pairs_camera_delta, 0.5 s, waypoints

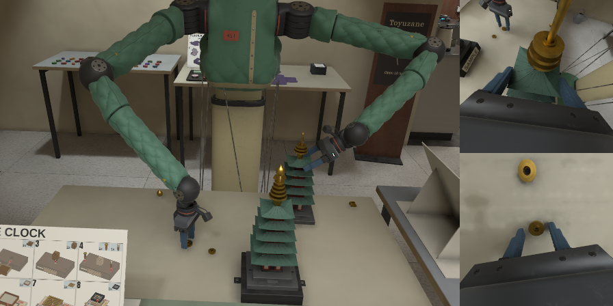R -147 307 1340, -2 90 44, -32 41 -85, 49. L 283 33 1434, -83 49 28, 5 -44 90, 92. Base. Camera 889, 3 -90 -44

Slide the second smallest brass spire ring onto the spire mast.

R: position x=+0 y=+6 z=+2 rotation rx=-0.1 ry=+0.0 rz=+0.0 grip=-25 | L: position x=-1 y=+0 z=+0 rotation rx=+0.0 ry=+0.0 rz=-0.2 grip=-5 | base forward=+0 left=+0 turn_left=+0.0
